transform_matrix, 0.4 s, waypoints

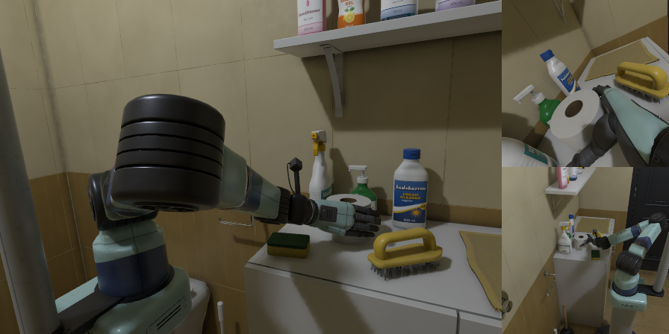R 378 -376 862, 90 0 -43, 0 -100 0, 96, tips 15 -29 113, 21 123 113, 4 123 114, -13 124 110, -28 118 92. Camera -369 -526 1148, 85 48 -20, 48 -88 -6
matrix: 0.430 -0.003 0.903 0.378 0.003 -1.000 -0.004 -0.376 0.903 0.004 -0.430 0.862; gripper: 0.096; thumb: 0.015 -0.029 0.113; index: 0.021 0.123 0.113; middle: 0.004 0.123 0.114; ring: -0.013 0.124 0.110; little: -0.028 0.118 0.092

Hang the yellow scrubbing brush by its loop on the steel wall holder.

matrix: 0.444 -0.007 0.896 0.347 0.004 -1.000 -0.010 -0.376 0.896 0.008 -0.443 0.891; thumb: 0.015 -0.017 0.120; index: 0.021 0.109 0.123; middle: 0.004 0.110 0.124; ring: -0.013 0.110 0.120; little: -0.028 0.104 0.102
